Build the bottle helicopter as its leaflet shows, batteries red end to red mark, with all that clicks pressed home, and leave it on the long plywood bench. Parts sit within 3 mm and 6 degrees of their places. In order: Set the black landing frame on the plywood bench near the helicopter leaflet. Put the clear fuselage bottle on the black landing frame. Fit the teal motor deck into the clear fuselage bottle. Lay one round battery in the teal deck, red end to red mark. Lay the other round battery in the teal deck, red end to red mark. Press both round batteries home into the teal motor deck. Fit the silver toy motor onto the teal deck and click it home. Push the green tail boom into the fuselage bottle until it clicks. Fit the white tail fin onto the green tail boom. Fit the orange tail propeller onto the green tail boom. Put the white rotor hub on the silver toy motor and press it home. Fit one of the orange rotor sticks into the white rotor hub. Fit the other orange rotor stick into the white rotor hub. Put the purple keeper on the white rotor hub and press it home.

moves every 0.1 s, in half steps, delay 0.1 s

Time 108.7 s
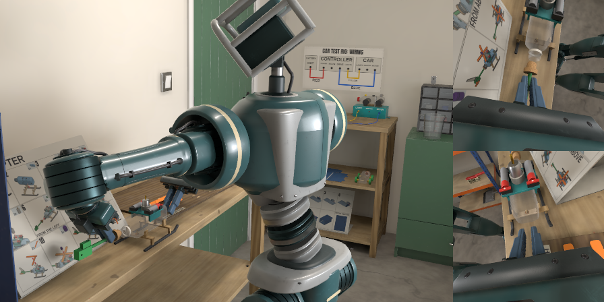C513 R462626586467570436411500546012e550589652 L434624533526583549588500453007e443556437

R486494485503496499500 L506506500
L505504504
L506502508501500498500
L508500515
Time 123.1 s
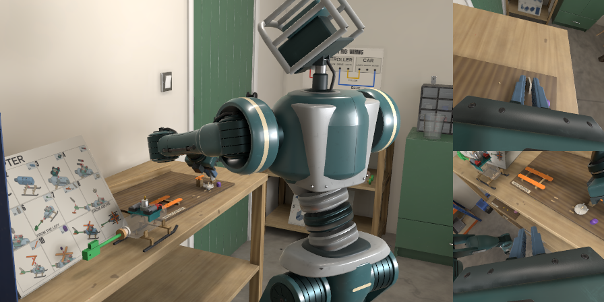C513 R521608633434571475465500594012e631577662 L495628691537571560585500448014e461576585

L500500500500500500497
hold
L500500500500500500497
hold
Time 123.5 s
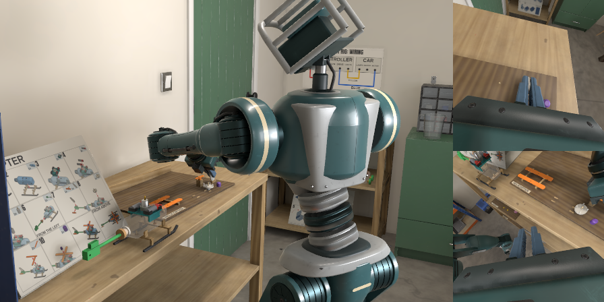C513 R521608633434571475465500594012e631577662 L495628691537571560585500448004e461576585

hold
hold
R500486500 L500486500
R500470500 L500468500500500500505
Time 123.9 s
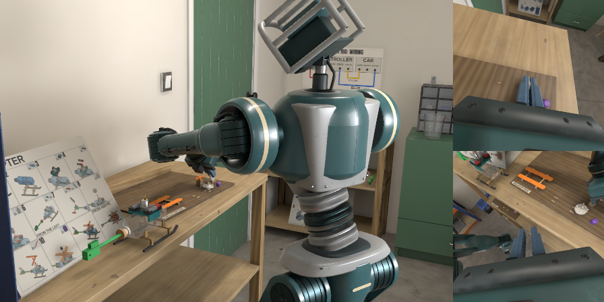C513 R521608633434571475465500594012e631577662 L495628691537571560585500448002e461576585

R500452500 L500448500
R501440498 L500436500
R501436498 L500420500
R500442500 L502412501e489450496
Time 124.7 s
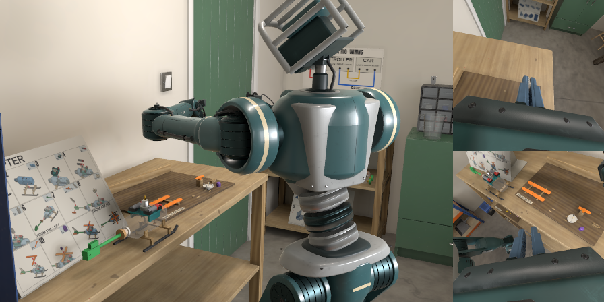C513 R521588633434571475465500593012e628569665 L495597691537571560585500448003e457559584

L500456500e501478503
L499468502501500498500e501484498
L500484500
hold
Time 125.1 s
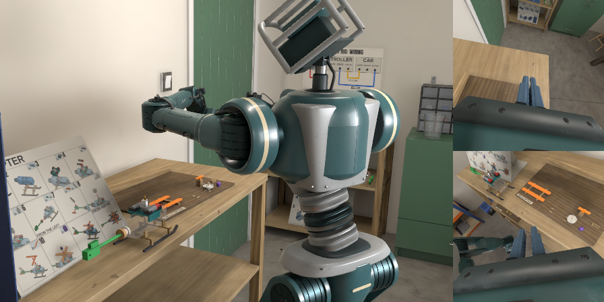C513 R521588633434571475464500593012e628568665 L495588691537571560585500448003e457554584

L500500500
hold
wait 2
B500502501
B500506505
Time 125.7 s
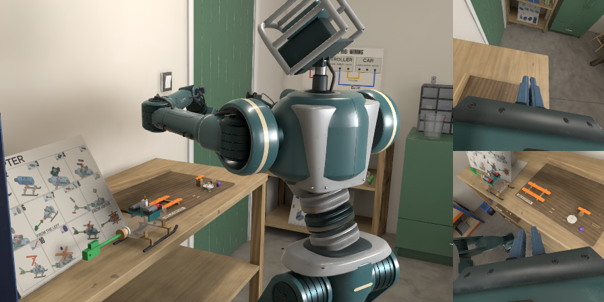C513 R521588633434571475464500593012e628569665 L495588691537571560585500448003e457553584

B500512511
B500518517
B500523521
B500527525
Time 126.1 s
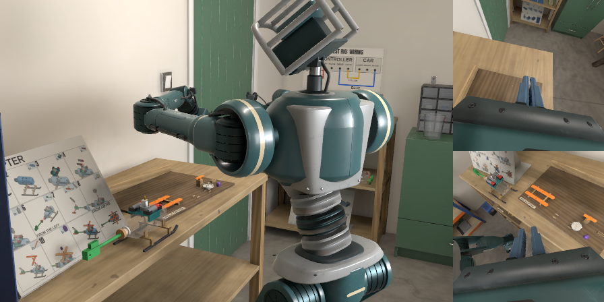C513 R513588628435571472461500592012e621569664 L485588685535571562587500451003e452553579

B500531528
B499534531
B499535532
B499535533
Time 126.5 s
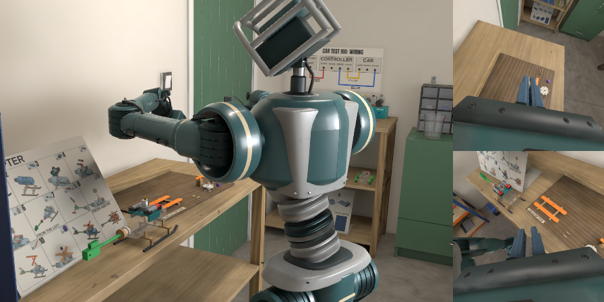C513 R495588616438571467453500588012e600569661 L462588670529571564591500459003e440553562

R500500500 B500535532
B500533530
B499529527
B499525523
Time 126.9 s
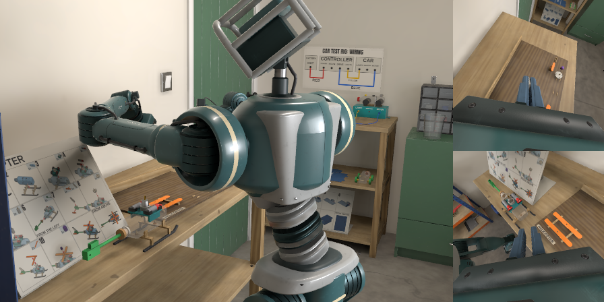C513 R477588600441571461445500583012e577569655 L439588651523571567595499468003e427553541

B500520518
B500515513
B500509508
hold
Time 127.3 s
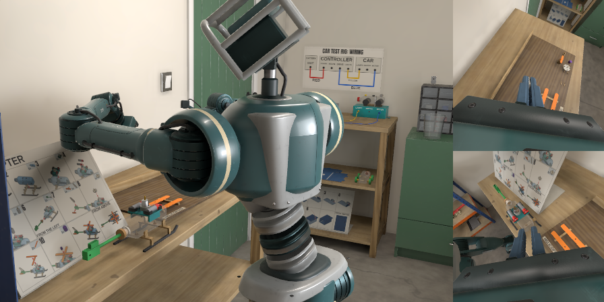C513 R468588591443571458441500581012e563569650 L427588640520571568596499473003e420553528

hold
hold
hold
hold
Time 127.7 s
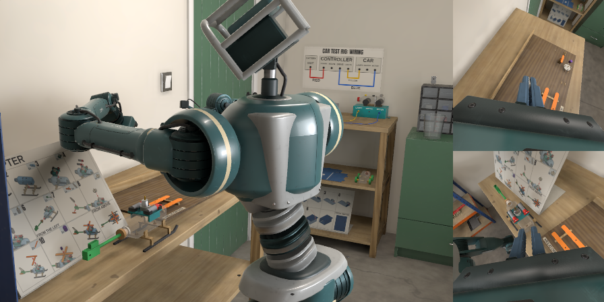C513 R468588591443571458441500581012e562569650 L427588640519571568596500473003e419553526

L500500500
Le499524502
Re498498499 Le503544505
Le505548506
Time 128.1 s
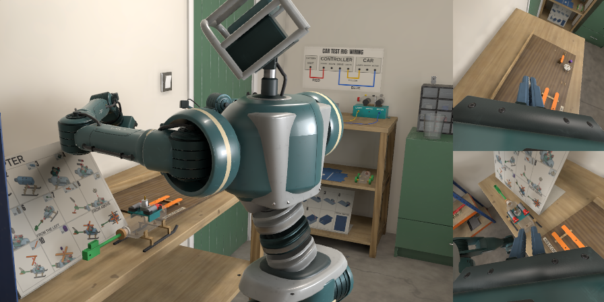C513 R468588591443571458441500581012e562569650 L427588639519571568596500473003e419555527

L500502500e507546511
Le511548512
Le513544512
Le517546514
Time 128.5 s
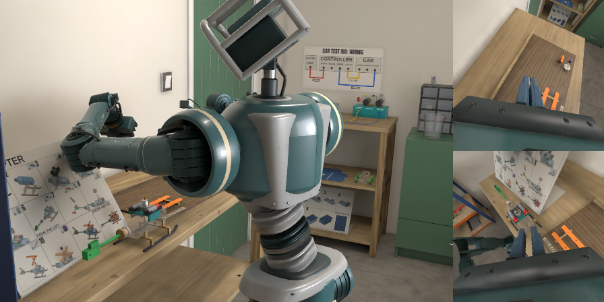C513 R468588591443571458441500581012e562569650 L427588639520571568596499473003e421566528

Le521546519
L500502500e522542517
Le524538518
Le522530517
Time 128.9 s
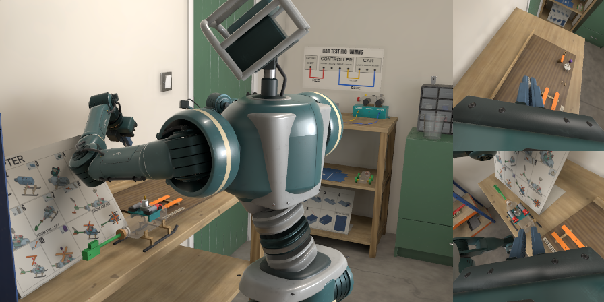C513 R468588591443571458441500581012e562569650 L427588639520571568596499473003e425575531

L500500500
hold
hold
hold
L500482500
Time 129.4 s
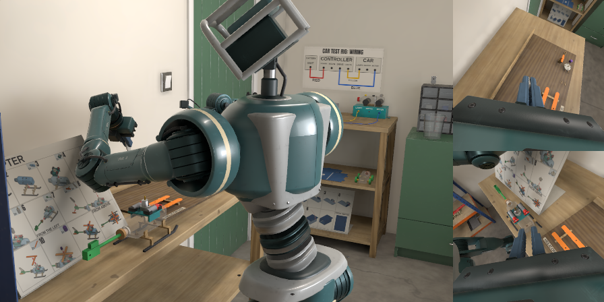C513 R468588591443571458441500581012e562569650 L427588639519570568596500473003e428579533

L499462496
L498448479500502500500
L497450455
L496474425500504500500
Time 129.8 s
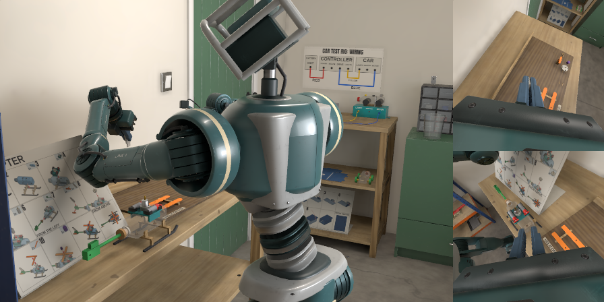C513 R468588591443571458441500581012e562569650 L427581638520570568596500473003e426576533

L495502402500506500500e468540427
L494518391498506499500e472550414
L494520389498506499500
L494520389498506499500
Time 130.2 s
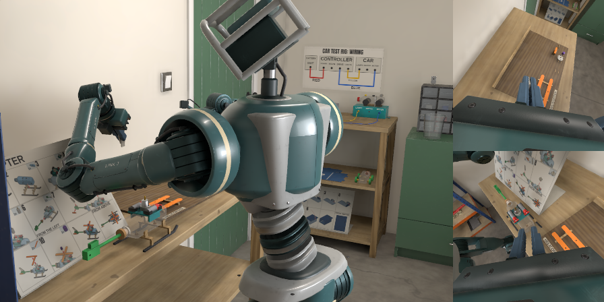C513 R468588591443571458441500580012e562569650 L426579618521570568595500470003e420582518

L494522389498506499500
L494522389500506500500
L494520389500506500500
L494518389498506499500
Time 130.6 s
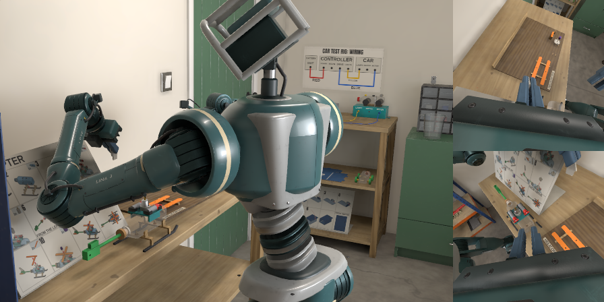C513 R468588591443571458441500580012e562569650 L424583595523571567594500467003e417589497

L494520391498506499500
L494520391500506500500e519508393
L494520391500506500500
L493520389498506499500
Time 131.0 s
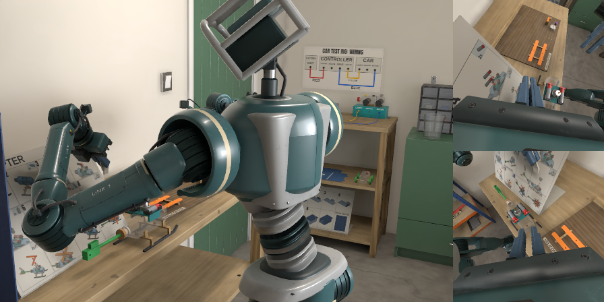C513 R468588591443571458441500580012e562569650 L423587571526571566593500463003e419591473

L492520391498506499500
L493518395500506500500e545470388
L495516400500506500500e552482407
L495516402500506500500e557514436
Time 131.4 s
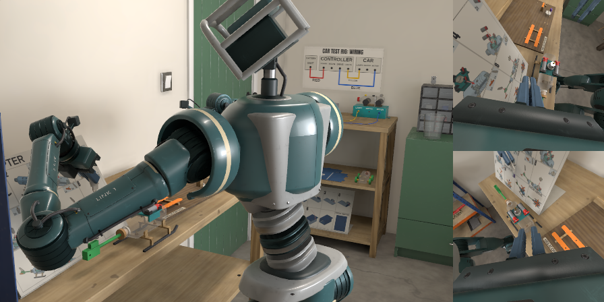C513 R468588591443571458441500580012e562569650 L421591548528571565592500460003e427587448

L495518402500506500500
L492520397500506500500
L491520393497506501500
L492530403
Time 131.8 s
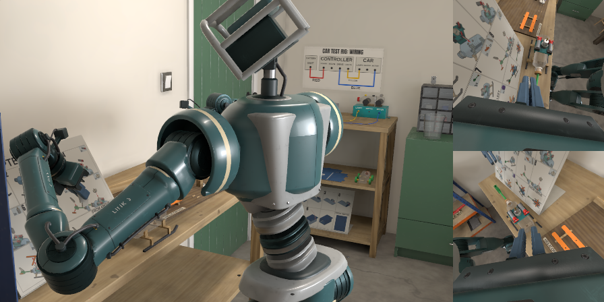C513 R468588591443571458441500580012e562569650 L420595526531570564590500456003e440593437

L495546427498502499500e556528480
L497552457e542512479
L497544482500502500500
L499528497
